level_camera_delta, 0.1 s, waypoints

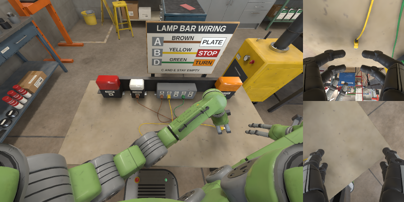R 538 541 174, 25 94 23, 79 -5 -62, 126, tips 18 -74 147, 18 74 147, -18 74 147, -18 -74 147. L 381 590 264, 54 84 -3, 4 1 100, 32, tips 18 24 131, 18 -24 130, -18 -24 131, -18 24 131. Base. Head 0 54. Camera 1494, 0 82 58, 100 0 0

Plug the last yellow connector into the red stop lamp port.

R506501492501500501500 L506499492501500501499i500502500m500499499r500501500 B504504500 E496498
